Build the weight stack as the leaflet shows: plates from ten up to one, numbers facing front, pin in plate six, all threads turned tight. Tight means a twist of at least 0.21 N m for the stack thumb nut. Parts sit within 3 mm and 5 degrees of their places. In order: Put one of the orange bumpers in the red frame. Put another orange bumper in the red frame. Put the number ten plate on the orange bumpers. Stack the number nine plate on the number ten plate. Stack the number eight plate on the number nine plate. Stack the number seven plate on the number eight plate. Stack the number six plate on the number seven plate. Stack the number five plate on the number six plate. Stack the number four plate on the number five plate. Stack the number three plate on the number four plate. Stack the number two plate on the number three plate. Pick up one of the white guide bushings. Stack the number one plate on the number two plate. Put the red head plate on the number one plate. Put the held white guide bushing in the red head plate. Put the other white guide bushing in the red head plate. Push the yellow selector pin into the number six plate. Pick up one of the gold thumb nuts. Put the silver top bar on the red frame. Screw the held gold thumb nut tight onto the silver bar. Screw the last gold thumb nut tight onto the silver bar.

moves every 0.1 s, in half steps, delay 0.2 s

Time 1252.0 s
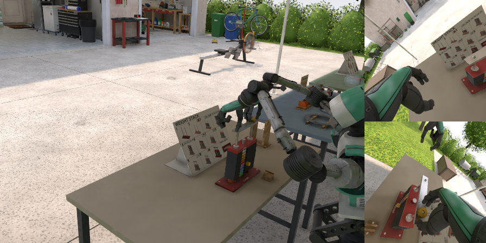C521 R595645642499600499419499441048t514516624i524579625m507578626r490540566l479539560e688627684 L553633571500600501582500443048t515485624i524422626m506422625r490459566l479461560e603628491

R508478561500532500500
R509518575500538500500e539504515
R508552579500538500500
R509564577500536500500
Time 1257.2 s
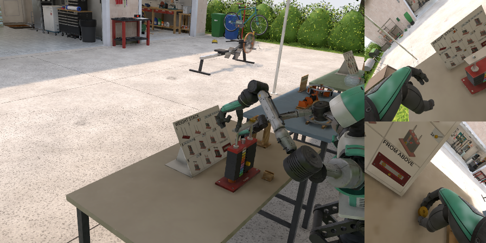C521 R602723718499600501423499563023t515527624i524565625m506565625r490540560l479540554e703650692 L553633571500600501582500443048t515485624i524422626m506422625r490459566l479461560e603628491

R492406469500488500500 L476514408500484500500
R486392449500480500500r499501499l500501499 L473516394500482500500
R479390430500472500500 L473518398500484500500
R472398416500464500500e496466496 L480514420500486500500
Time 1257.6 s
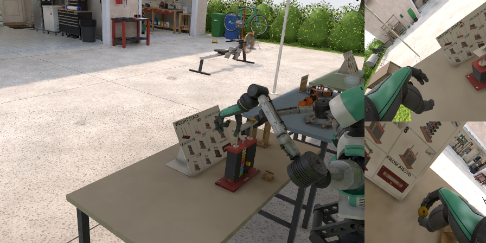C521 R601708714499600501419499559023t515527624i524565625m506565625r490541557l479540552e706645692 L549635556500600501587500450048t515485624i524422626m506422625r490459566l479461560e607633480

R469408406500460500500r500501499l500501499 L486508447498490500500
R467416399500458498500 L494502473
R467422395498456498500
R465422393498456500500 L500500500
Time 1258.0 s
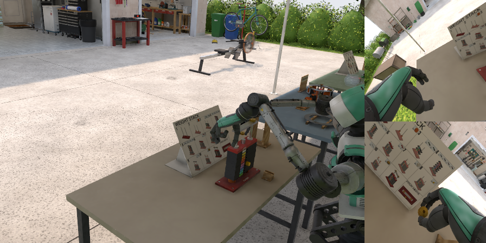C521 R595687696499600501407498537023t515527624i524565625m506565625r490542556l478542551e703639691 L546637542500600500591500458048t515485624i524422626m506422625r490459566l479461560e610635474

R466424391500456500500
R466424391500456500500e453468481
R466422391498456500500e448466476
R465422393498456500500e444468472
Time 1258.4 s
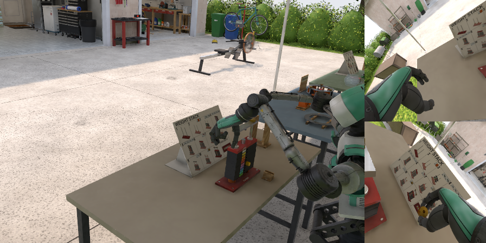C521 R589674677499600501401499510023t515527624i524565625m506565625r490542556l478542551e697636689 L545638541500600500591500458048t515485624i524422626m506422625r490459566l479461560e610635474

R465424393500456500500e438468466
R465422393500456502500 Le504496496
R465424393500456500500
R467424395498458500500
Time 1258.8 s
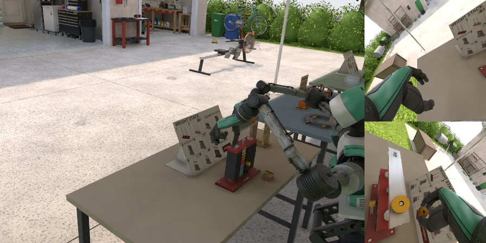C521 R581657653499600501403500475023t515527624i524565625m506565625r490542556l478542551e682627682 L545638541500600500591500458048t515485624i524422626m506422625r490459566l479461560e610636475

R469434402498460500500
R472440414500464502500
R475450424500468500500
R479456428500470500500
